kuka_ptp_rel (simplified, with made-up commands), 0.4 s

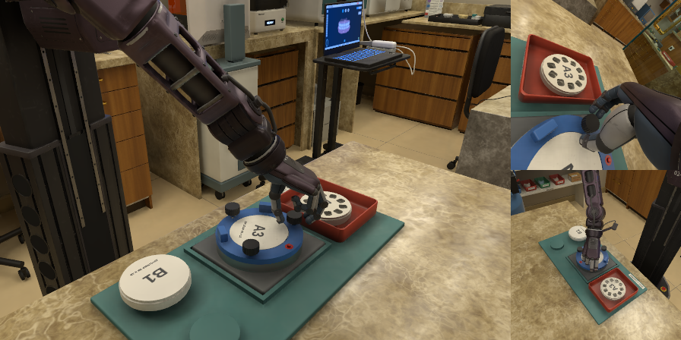R joints 97 34 -142 92 35 -15 79, 545 -144 65, -1 -1 -100, 86 50 -1, 32, tips 13 17 104, 20 62 105, 5 62 105, -8 34 55, -18 33 50. Torso joints 779. Base. Camera 699 -678 427, -34 82 -45, 92 39 0

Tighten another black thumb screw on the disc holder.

PTP_REL {A1 0.04, A2 -0.07, A3 0.02, A4 0.05, A5 0.04, A6 -0.09, A7 0.04}
GRIP(20.7)
SET_thumb({thumb_x 0.0, thumb_y 4.9, thumb_z 0.0})
SET_index({index_x -0.3, index_y -7.6, index_z 0.0})
SET_middle({middle_x 0.0, middle_y -5.9, middle_z 0.0})
